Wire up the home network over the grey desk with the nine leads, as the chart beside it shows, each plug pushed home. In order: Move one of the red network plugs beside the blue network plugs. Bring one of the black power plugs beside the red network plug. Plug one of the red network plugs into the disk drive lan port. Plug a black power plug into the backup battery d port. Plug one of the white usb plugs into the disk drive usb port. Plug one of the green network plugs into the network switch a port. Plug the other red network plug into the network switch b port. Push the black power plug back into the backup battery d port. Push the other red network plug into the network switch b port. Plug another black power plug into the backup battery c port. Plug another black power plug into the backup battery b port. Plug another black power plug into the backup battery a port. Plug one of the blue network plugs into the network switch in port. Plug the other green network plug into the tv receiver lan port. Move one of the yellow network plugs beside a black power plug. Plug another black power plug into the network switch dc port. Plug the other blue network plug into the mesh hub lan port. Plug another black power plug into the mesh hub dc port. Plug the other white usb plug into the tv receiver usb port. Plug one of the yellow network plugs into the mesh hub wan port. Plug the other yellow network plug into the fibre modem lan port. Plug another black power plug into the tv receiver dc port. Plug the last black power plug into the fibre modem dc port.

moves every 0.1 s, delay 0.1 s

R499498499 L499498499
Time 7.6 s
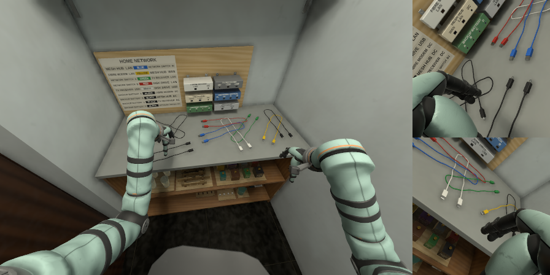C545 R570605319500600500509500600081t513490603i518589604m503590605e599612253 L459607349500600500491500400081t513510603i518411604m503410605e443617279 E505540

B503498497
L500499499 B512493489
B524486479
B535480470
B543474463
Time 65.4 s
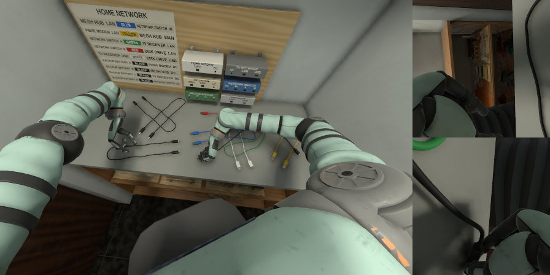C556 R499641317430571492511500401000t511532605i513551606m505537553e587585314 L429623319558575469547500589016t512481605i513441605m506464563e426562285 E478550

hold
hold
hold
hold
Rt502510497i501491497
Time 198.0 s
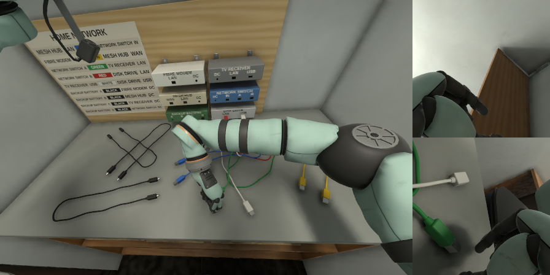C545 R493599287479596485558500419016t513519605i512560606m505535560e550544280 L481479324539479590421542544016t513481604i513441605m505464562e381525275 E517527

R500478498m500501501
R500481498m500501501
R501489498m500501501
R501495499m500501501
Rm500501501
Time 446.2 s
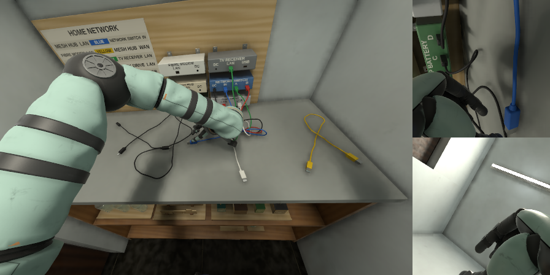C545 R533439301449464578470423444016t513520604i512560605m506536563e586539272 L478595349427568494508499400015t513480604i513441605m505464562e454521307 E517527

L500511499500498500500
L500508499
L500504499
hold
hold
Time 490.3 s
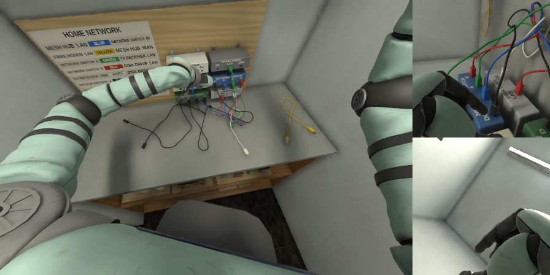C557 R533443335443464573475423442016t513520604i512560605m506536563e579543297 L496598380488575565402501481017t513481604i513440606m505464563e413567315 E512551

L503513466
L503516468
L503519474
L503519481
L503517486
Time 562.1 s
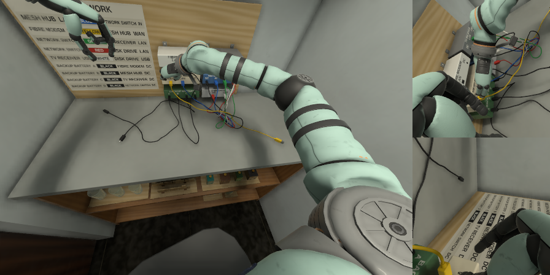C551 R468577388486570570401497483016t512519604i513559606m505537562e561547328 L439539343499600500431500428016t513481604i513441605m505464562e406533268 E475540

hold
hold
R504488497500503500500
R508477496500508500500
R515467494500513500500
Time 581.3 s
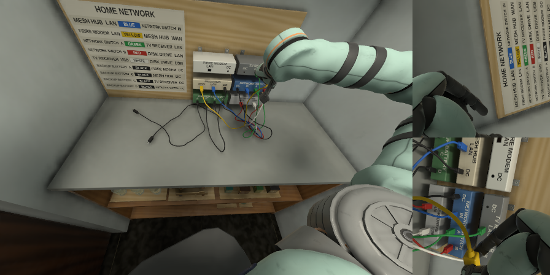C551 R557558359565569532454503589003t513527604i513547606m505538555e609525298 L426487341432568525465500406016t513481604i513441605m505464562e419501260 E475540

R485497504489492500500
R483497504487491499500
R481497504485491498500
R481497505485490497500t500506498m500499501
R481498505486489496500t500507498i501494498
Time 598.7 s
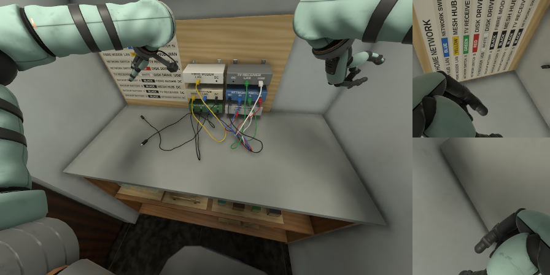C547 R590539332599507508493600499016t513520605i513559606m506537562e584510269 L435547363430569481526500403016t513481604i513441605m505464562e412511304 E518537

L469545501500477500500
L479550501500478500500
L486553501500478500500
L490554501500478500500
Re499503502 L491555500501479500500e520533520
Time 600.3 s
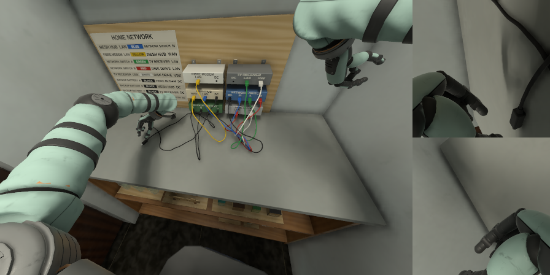C547 R590539332599507508493600499016t513520605i513559606m506537562e584509269 L417615363470568433591500458016t513481604i513441605m505464562e428549320 E518537

hold
L501497498
L503497498
hold
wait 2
L500503497500503500500
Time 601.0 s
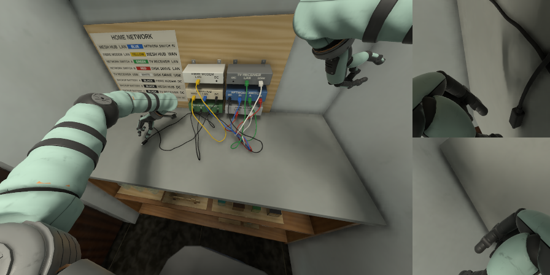C547 R590539332599507508493600499016t513520605i513559606m506537562e584509269 L417615363470568434591500458016t513481604i513441605m505464562e428549320 E518537

L500509496500506500500
L499513497500506500500
L499514497500505500500
L500512497500503500500
L501508498
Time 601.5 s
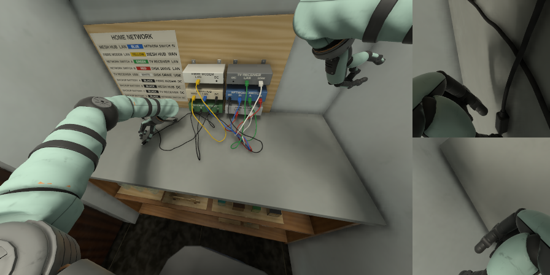C547 R590539332599507508493600499016t513520605i513559606m506537562e584509269 L417621363464568436587500451016t513481604i513441605m505464562e427551320 E518537

L501503498
hold
hold
L500498498501501500500t500495500i500505500
hold
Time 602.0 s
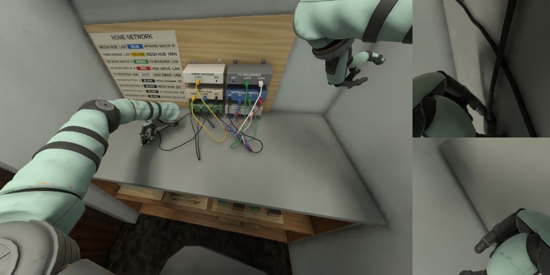C547 R590539332599507508493600499016t513520605i513559606m506537562e584509269 L417624363464568436587500450016t512481604i513440605m505464562e427553320 E518537

Li500505500
L500498499t500496500i500506500
Lt500496500i500506500
Li500506500
Lt500496500i501507500
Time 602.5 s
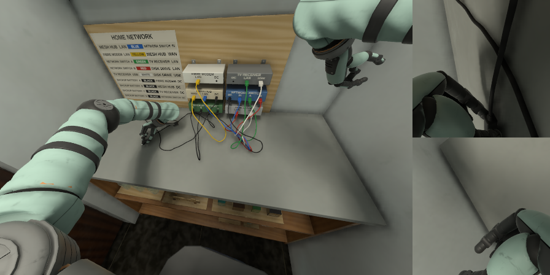C547 R590539332599507507493600499016t513520605i513559606m506537562e584510269 L416624363463568437586500449006t512474604i513447606m505464562e427553319 E518537

L501497498t500496500i501507499
L503489498t500499500
L505477498500501500500t501496499i501506498
L507465495500506500500t501493498i501507498m501500498
L509455491500512501500i501505498m501500497
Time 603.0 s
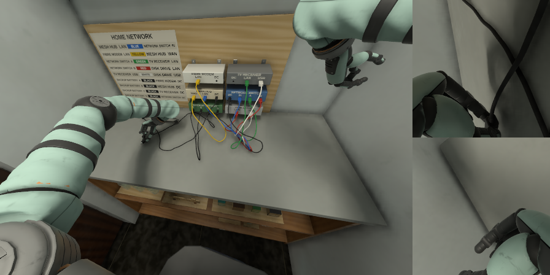C548 R590539332599507507493600499016t513520605i513559606m506537562e584509268 L418619362463569438586500449003t512474605i513452606m505464562e426549319 E518537

L510448487500519501500t501492498i501507498
L511445484500525500500t501492497i501508497m500500497
L514448483499527500500t501491497i502509497
L518454483499527501500t501490497i502510496m500500497
L524461484499527501500t501489497i502511496
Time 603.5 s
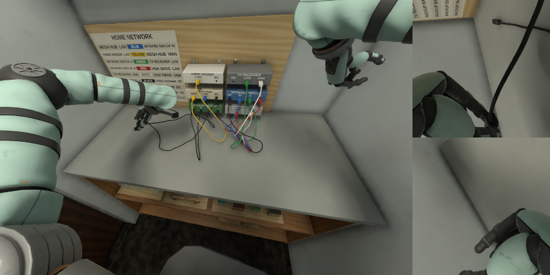C547 R590539332599507507493600499016t513520605i513559606m506537562e584509269 L423593357442569458559501419002t513472604i513452606m506464558e413527312 E518537

L529468485499527501500m500500497
L534474486499527501500
L538480486499527501500m500500498e499499499
L539482486500528500500e500501500
L539483486500528500500e502501501
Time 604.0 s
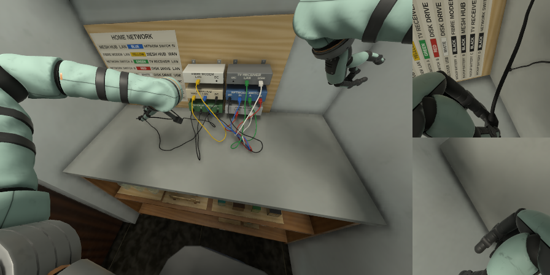C547 R590539332599507507493600499016t513520605i513559606m506537562e584510269 L439577350427568493510501400002t513472604i514452606m506463554e407520306 E518537

L539483486499527500500m500499499e503500502
L539484486499527500500e503500502
L539484486500528500500
L539484487500528500500
L539485489500528500500
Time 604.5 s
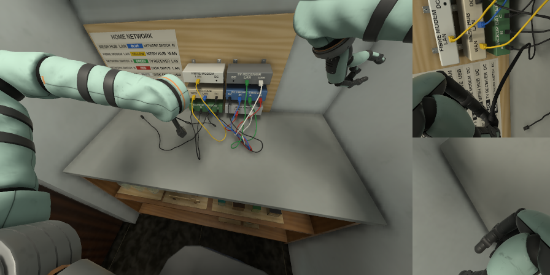C548 R590539332599507507493600499016t513520605i513559606m506537562e584509269 L461568344434568531458500409002t513472604i514452606m506462553e408519306 E518537

L539487491500528500500
L540489495500529500500
L540491498500529500500
L540493500500528499500
L541494502500529499500
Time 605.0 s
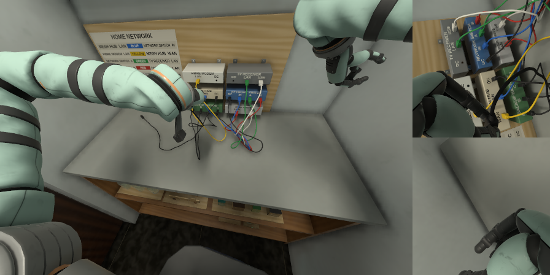C548 R590539332599507508493600499016t513520605i513559606m506537562e584509269 L483562342458567561417500444002t513472604i514452606m506462553e409522308 E518537

L542495503500529500500
L541495504500529500500
L541495510500529499500e509510508
L540496518500527499500
L533499534500521499500
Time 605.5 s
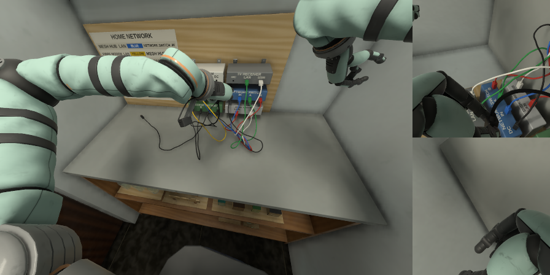C548 R590539332599507508493600499016t513520605i513559606m506537562e584509269 L507560345495568573400499494002t513472604i514452606m506462553e413527312 E518537

L524503548500514499500t502489496
L515506552501508499500
L510509548501504498500
L507511536501502499500
L504513524
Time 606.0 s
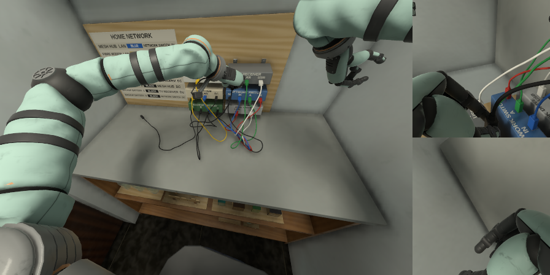C548 R590539332599507508493600499016t513520605i513559606m506537562e584509268 L520563369513569572402499518002t513472604i514452606m506462553e424534317 E518537

L503512516
L503510512
L502505507t502491498i501509497
Lt502495499i500506498
Li500505499m500500501
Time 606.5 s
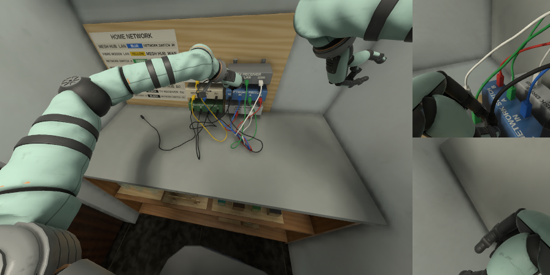C548 R590539332599507508493600499016t513520605i513559606m506537562e584509268 L522569379513568572402499519002t513472604i514452606m506462553e429539319 E518537

Lm500500502
hold
Lt500495499i501506498m500500502
L500499498
L500500498
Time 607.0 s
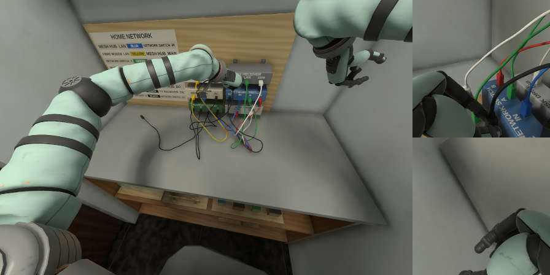C548 R590539332599507508493600499016t513520605i513559606m506537562e584509269 L522569379513568572402499518003t514472604i513452606m506462555e429539319 E518537

hold
hold
hold
L500497504499500500500
L501496509498500500500
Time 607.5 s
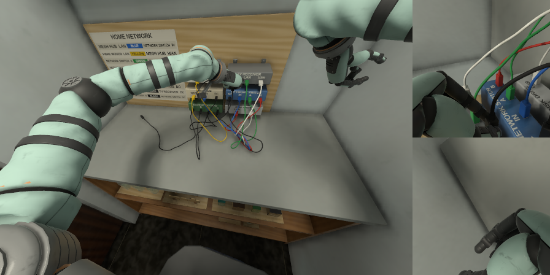C548 R590539332599507508493600499016t513520605i513559606m506537562e584509269 L522569379513568572402499518003t514472605i513452606m506462556e429539319 E518537

L502496510497500500500
L502496510497499500500i501505498
L502497508t500494498
L501498505t500493498i501506498
L501498503t500495498i501505498
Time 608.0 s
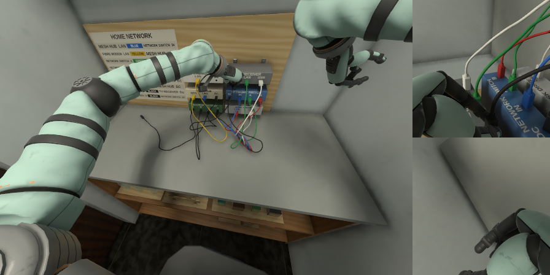C548 R590539332599507508493600499016t513520605i513559606m506537562e584509268 L522569385513571569402500518003t514472604i513452606m506462556e433540320 E518537

L501498502
L500498501
L500499501
L500499501
L500498501
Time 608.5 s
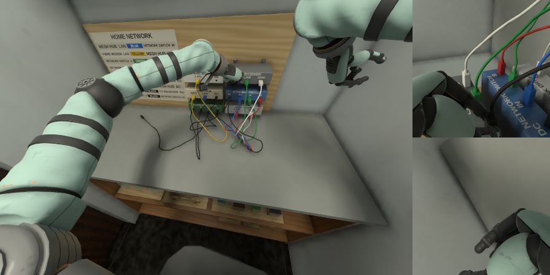C548 R590539332599507508493600499016t513520605i513559606m506537562e584509268 L523569387513571569402500518003t514472604i514452605m506462556e435541321 E518537

Lt500494499i501506499
Lt500493498i501507498m500500499
Lt500492498i501509498
Lt500491497i501510497m500500498
Lt500488496i502513495
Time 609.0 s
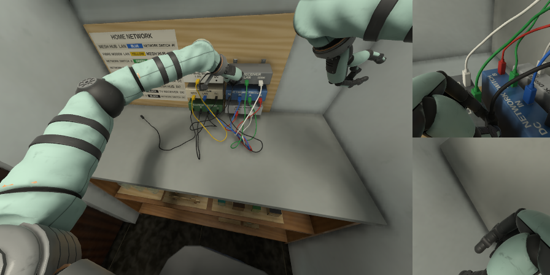C548 R590539332599507508493600499016t513520605i513559606m506537562e584509269 L523568387513571569402500518002t514472604i514452606m506462555e435541321 E518537

L500499501t501481492i503519491
L500499503t501479491i503521490
L500499503m500500499
L500500503t501480492
L499500505
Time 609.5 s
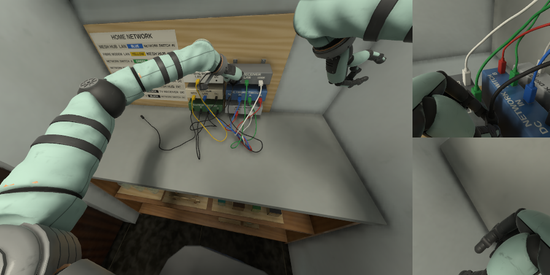C547 R590538332599507508493600500016t513520605i513559606m506537562e584509269 L523568388513571569402500518001t514471604i515452606m506462553e436541321 E518537

L499500505
hold
hold
hold
L500499505t501478491i503523489
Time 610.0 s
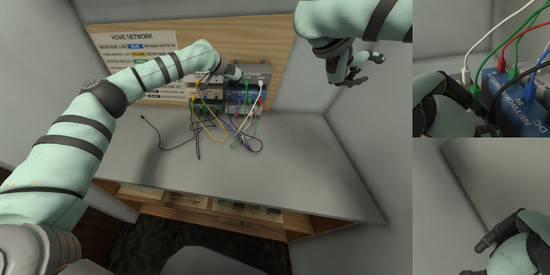C547 R590539332599507508493600500016t513520605i513559606m506537562e584510270 L523569389513571569402500518001t514471604i515452606m506462553e437542322 E518537

L500499506
L500500506
L500501507
L499501508
L499500506
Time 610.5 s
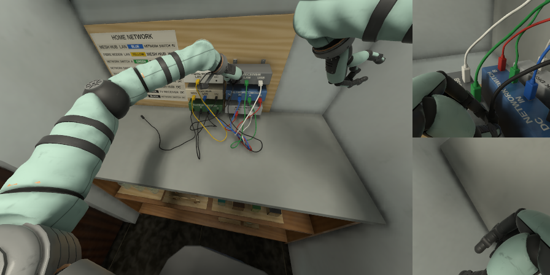C547 R590539332599507508493600500016t513520605i513559606m506537562e584510270 L523569390513572569402500518000t515471604i514452606m506462553e438542322 E518537

hold
hold
hold
L499499502
L499499499e499497500
L499498497e498496499
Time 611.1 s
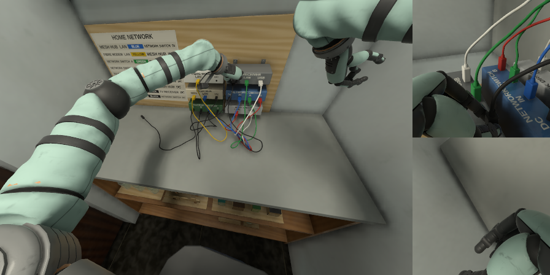C547 R590539332599507508493600500016t513520605i513559606m506537562e584510270 L523569390513571569402500518001t515471604i514452606m506462553e438542322 E518537

L499497495e499498500
Lt500478490i505524488
hold
Lt500484494i504518492
Lt500487496i503515494
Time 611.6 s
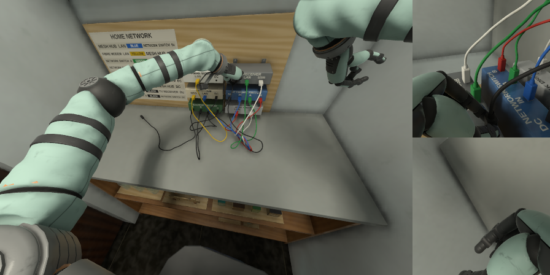C548 R590539332599507508493600499016t513520605i513559606m506537562e584509268 L523569388513571569402500518001t513471604i513452606m506462553e436540320 E518537

Lt500489496i503513495
Lt500496499i501504499
Lt500500499i499500500
Lt500501500i498499500
L500498497t500501500i499499500
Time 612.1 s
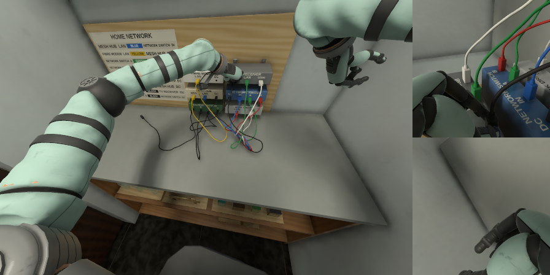C548 R590539332599507508493600499016t513520605i513559606m506537562e584509268 L523568388513571569402500518003t513472604i514451606m506462553e436540320 E518537

Lt500502500i499498499
Lt500505500i499493499m500500501
Lt500509500i499490499m500501504
Lt500506500i500492500
Li500496500m500501506
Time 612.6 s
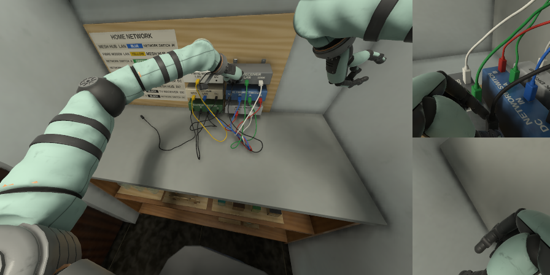C548 R590539332599507508493600499016t513520605i513559606m506537562e584509268 L523568388513571569402500518012t513478604i512444605m506463554e436540321 E518537

L500497498m499500505
L499491495m499500505
L498484491m500500502
L497479482i500501500m500500502
L496476475
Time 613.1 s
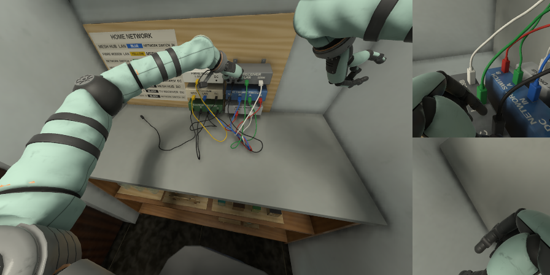C548 R590539332599507508493600499016t513520605i513559606m506537562e584509268 L523565387513571569402500518017t513481604i512440605m505464562e435539320 E518537

L496480476
L497486482
L499492491
L500496497
hold
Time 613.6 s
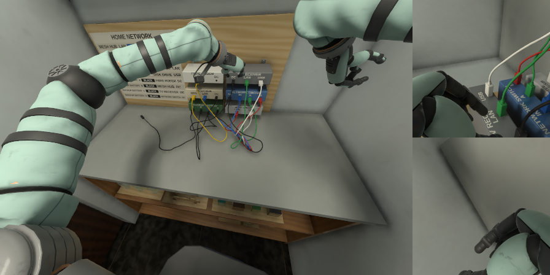C548 R590539332599507507493600499016t513520605i513559606m506537562e584509269 L521557378513571569402500518016t513481604i513441605m505464563e429533319 E518537

hold
L490499500500498499500
L479499503500496500500
L466499507500495500500e479498494
L455499510500493500500
